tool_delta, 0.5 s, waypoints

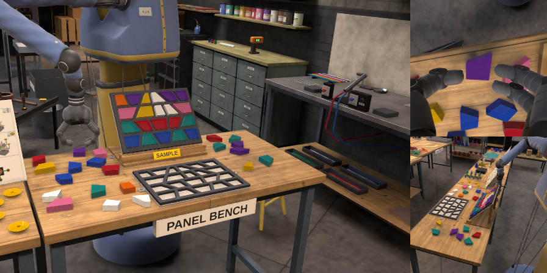R -489 649 1621, 1 100 -1, 96 -1 26, 46, tips 0 -35 158, 15 34 160, -15 34 160. Base. Camera 693, 2 34 94, 100 -6 0

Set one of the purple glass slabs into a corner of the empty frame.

R499499522500501500501t500499501i500500500m500500500 B500500500
